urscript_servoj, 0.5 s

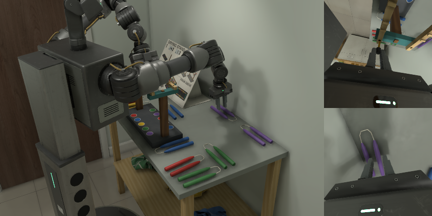R joints 97 14 -125 61 -60 15 68, 676 -233 63, 12 -3 -99, -95 29 -12, 28. L joints 123 -3 -89 119 -41 14 121, 271 -157 323, -15 -50 -85, 96 -29 0, 13. Torso joints 720. Base. Camera -570 -1146 904, 59 65 -48, 72 -69 -4
servoj([1.6858, 0.2410, -2.1898, 1.0618, -1.0406, 0.2647, 1.1897]) # right
rq_move(190) # right
servoj([2.1482, -0.0525, -1.5575, 2.0848, -0.7204, 0.2381, 2.1205]) # left
rq_move(226) # left
set_torso([0.720])
set_base([0.000, 0.000, 0.0000])

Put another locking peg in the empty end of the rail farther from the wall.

servoj([2.1257, -0.0619, -1.5730, 2.0989, -0.7201, 0.2028, 2.1154]) # left
rq_move(254) # left
